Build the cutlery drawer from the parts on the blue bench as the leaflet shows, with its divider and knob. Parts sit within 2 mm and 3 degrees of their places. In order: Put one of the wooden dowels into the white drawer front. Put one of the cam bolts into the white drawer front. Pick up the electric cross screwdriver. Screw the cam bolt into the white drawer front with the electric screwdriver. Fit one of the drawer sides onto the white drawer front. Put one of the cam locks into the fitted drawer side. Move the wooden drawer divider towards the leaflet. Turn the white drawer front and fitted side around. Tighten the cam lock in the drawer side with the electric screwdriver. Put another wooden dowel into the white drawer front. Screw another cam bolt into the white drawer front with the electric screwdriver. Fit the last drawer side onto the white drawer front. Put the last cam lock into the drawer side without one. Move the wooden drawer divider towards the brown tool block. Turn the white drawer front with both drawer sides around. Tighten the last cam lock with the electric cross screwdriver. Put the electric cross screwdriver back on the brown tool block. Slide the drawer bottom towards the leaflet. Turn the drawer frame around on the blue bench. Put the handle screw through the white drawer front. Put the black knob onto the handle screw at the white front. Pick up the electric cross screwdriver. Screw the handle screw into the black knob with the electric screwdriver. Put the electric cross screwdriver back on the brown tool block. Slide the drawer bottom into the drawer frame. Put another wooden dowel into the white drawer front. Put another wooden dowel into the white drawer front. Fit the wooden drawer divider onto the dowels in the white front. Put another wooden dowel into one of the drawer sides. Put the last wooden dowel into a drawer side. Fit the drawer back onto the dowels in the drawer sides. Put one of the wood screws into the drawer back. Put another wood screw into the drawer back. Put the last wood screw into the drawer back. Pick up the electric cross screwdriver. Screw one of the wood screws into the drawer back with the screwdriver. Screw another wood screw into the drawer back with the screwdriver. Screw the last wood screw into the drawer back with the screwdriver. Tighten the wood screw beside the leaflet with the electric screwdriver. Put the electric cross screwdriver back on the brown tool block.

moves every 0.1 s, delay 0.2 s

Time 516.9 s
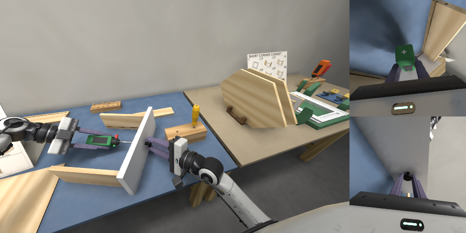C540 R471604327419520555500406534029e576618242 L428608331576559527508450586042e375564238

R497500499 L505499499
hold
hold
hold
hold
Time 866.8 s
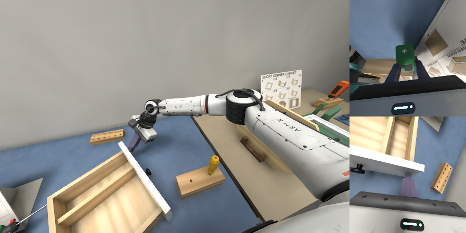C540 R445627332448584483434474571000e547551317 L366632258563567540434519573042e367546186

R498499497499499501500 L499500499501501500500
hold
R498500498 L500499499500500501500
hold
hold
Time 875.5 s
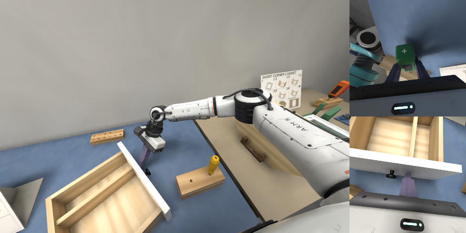C540 R460632315463586466432500574000e554551318 L380637238578558523443551564042e367546185

hold
R495499492 L509498507
hold
hold
L509499508
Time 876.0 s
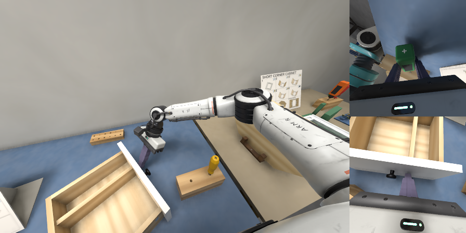C540 R460632315463586466432500574000e554551318 L380637238578558523442551563042e367546185

hold
hold
L509498508
hold
L509498508
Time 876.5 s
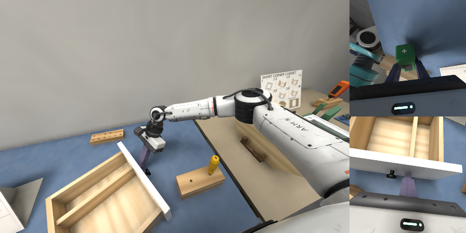C540 R460632315463586466432500574000e554551318 L381637239578558523443552564042e367546185

hold
L510498508
hold
hold
R494499491 L510499508
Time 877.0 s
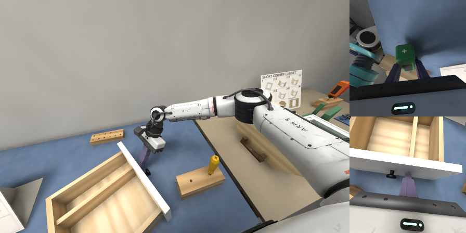C540 R460632315463587466432500574000e554551318 L381637239578558523442551563042e367546185

hold
hold
L510498509
hold
hold
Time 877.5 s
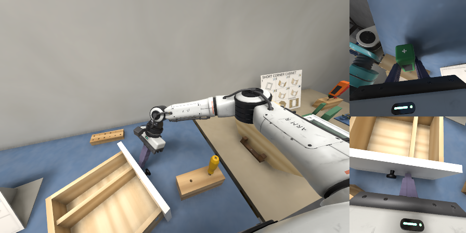C540 R460632315463587466432500574000e554551318 L381637239578558523442552563042e367546185

hold
hold
L510499508
hold
L510498508
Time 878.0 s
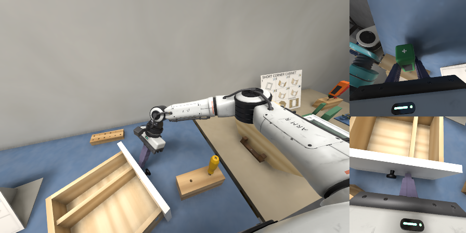C540 R460632315463587466432500574000e554551318 L381637239578558523442552563042e367546185

R494499491 L510498508503501499500
L510498509
hold
L510498509
L511498509
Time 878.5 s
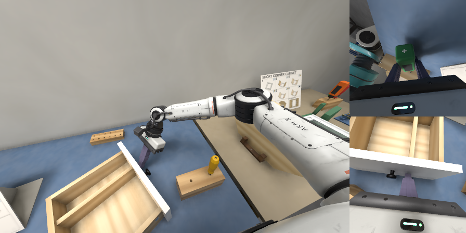C540 R460632315463587466432500574000e554551318 L381637239578558523442551564042e367546185

hold
hold
L510498509
R493499490 L511498509
hold
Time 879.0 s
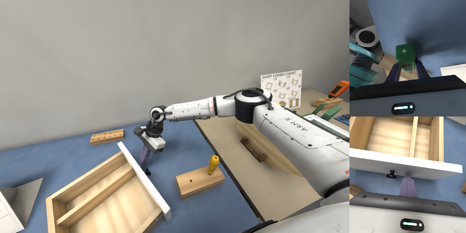C540 R460632315463587466432500574000e554551318 L382637240578558523442551563042e367546185

hold
L511498509
hold
L511498510
hold
